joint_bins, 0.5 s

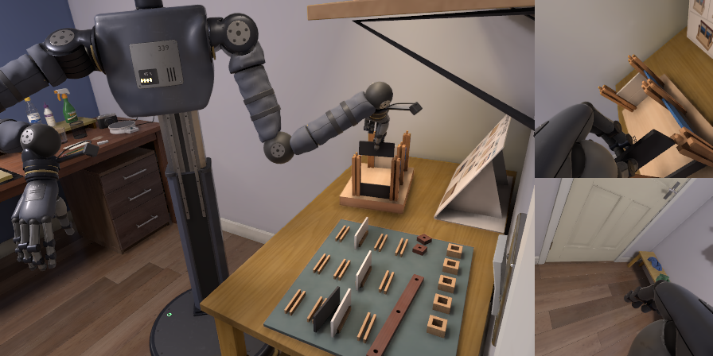R joints 55 58 -79 123 30 -71 73, 483 -208 253, 0 0 -100, 100 0 0, 96, tips 15 -12 123, 21 106 124, 4 106 125, -13 107 122, -28 104 102. L joints 14 11 75 105 -55 -105 49, 91 629 229, -14 -10 -99, 86 -50 -7, 2, tips 16 -37 124, 24 -54 126, 7 -55 125, -10 -42 59, -22 -41 54. Torso joints 852. Base. Camera 1176 178 664, -90 7 -42, 12 99 -9

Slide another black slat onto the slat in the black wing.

128 128 128 128 128 128 128 255 128 128 128 128 128 128 128 128 128 128 128 128 128 128 128 128 124 130 123 129 135 134 0 128 128 128 128 128 128 128 128 128 128 128 128 128 128 128 128 128 128 128
